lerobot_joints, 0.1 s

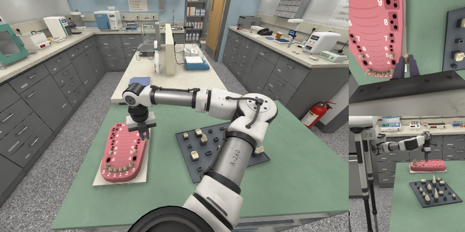R joints 46 103 -86 119 103 -87 60, 643 104 138, -1 -1 -100, 22 -98 1, 13. Torso joints 670. Base. Head -3 42. Camera 253 -5 608, 74 -5 -67, -6 -100 0
{"j1.pos": 46.3, "j2.pos": 103.1, "j3.pos": -86.5, "j4.pos": 119.5, "j5.pos": 103.4, "j6.pos": -87.1, "j7.pos": 60.4, "grip.pos": 12, "t1.pos": 670.1, "forward.pos": 0.0, "left.pos": 0.0, "turn_left.pos": 0.0, "pan.pos": -3.5, "tilt.pos": 42.0}

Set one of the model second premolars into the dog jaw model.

{"j1.pos": 39.3, "j2.pos": 103.2, "j3.pos": -89.2, "j4.pos": 116.9, "j5.pos": 102.1, "j6.pos": -84.7, "j7.pos": 75.5, "grip.pos": 0, "t1.pos": 670.6, "forward.pos": 0.0, "left.pos": 0.0, "turn_left.pos": 0.0, "pan.pos": -3.4, "tilt.pos": 42.0}
